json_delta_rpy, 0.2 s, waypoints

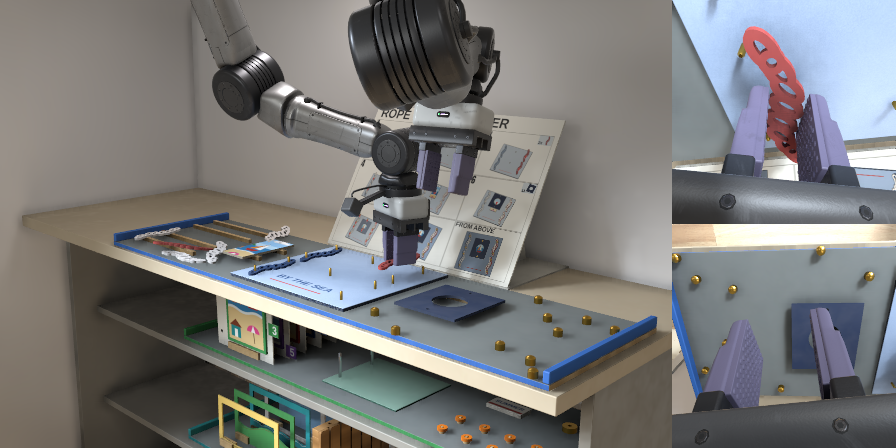R 106 -284 217, -26 -5 -97, -17 99 0, 36. L 258 -73 50, 0 0 -100, 32 95 0, 23. Base. Camera -747 -977 415, 67 71 -22, 72 -69 0

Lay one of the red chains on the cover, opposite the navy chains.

{"right": {"position": {"x": 0.0, "y": 1.1, "z": -0.4}, "rotation": {"roll": 0.1, "pitch": 0.0, "yaw": 0.0}}, "left": {"position": {"x": -1.4, "y": -5.5, "z": -2.7}, "rotation": {"roll": -0.1, "pitch": 0.0, "yaw": -1.1}, "grip": 0.00}}
